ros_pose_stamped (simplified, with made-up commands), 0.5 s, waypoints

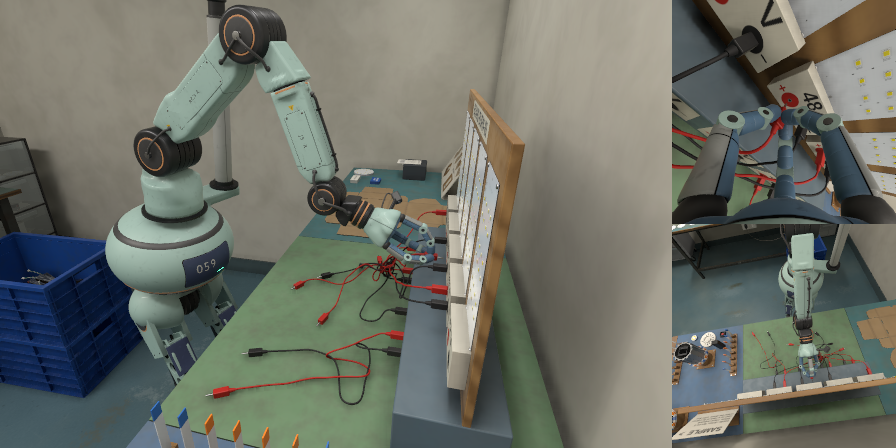R 613 165 170, 84 31 -44, 50 -74 44, 4, tips 0 -12 146, 4 3 142, -10 8 146. Base. Camera 860 -543 556, -52 75 -40, 82 57 -1
pose: {position: {x: 0.6126, y: 0.1649, z: 0.1700}, orientation: {x: 0.772, y: 0.355, z: 0.525, w: 0.044}}
gripper: {position: 0.0035}
thumb: {thumb_x: 0.0000, thumb_y: -0.0125, thumb_z: 0.1455}
index: {index_x: 0.0036, index_y: 0.0026, index_z: 0.1420}
middle: {middle_x: -0.0096, middle_y: 0.0078, middle_z: 0.1460}
base: {forward: 0.0000, left: 0.0000, turn_left: 0.000}

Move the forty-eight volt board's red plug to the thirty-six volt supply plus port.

pose: {position: {x: 0.6052, y: 0.1625, z: 0.1710}, orientation: {x: 0.772, y: 0.357, z: 0.524, w: 0.048}}
gripper: {position: 0.0005}
thumb: {thumb_x: 0.0000, thumb_y: 0.0036, thumb_z: 0.1365}
index: {index_x: -0.0063, index_y: -0.0035, index_z: 0.1351}
middle: {middle_x: 0.0084, middle_y: -0.0111, middle_z: 0.1310}
base: {forward: -0.0005, left: 0.0003, turn_left: 0.000}
